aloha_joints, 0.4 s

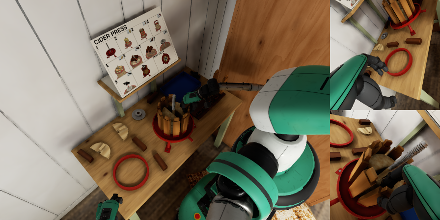R joints 34 47 -47 118 44 -65 21, 440 -96 245, -1 2 -100, 82 57 1, 13, tips 15 31 124, 23 58 126, 6 59 125, -10 43 55, -22 41 51. L joints 72 111 -97 99 144 -50 -90, 301 500 261, 9 -8 -99, -68 72 -12, 58, tips 15 -10 124, 24 -83 125, 6 -83 125, -10 -40 66, -21 -39 60. Torso joints 343. Base. Camera 38 474 1168, 43 -42 -80, -71 -71 -1
[1.254, 1.942, -1.696, 1.732, 2.517, -0.875, -1.563, 0.60, 0.015, -0.010, 0.124, 0.024, -0.083, 0.125, 0.006, -0.083, 0.125, -0.010, -0.040, 0.066, -0.021, -0.039, 0.060, 0.596, 0.820, -0.827, 2.067, 0.772, -1.138, 0.361, 0.13, 0.015, 0.031, 0.124, 0.023, 0.058, 0.126, 0.006, 0.059, 0.125, -0.010, 0.043, 0.055, -0.022, 0.041, 0.051, 0.343, 0.000, 0.000, 0.000]

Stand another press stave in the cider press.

[1.254, 1.942, -1.696, 1.732, 2.517, -0.875, -1.562, 0.60, 0.015, -0.011, 0.124, 0.024, -0.083, 0.125, 0.006, -0.083, 0.125, -0.010, -0.040, 0.066, -0.021, -0.039, 0.059, 0.596, 0.819, -0.827, 2.067, 0.772, -1.139, 0.362, 0.28, 0.015, 0.022, 0.124, 0.023, 0.069, 0.126, 0.006, 0.068, 0.125, -0.010, 0.042, 0.057, -0.021, 0.041, 0.051, 0.343, 0.000, 0.000, 0.000]
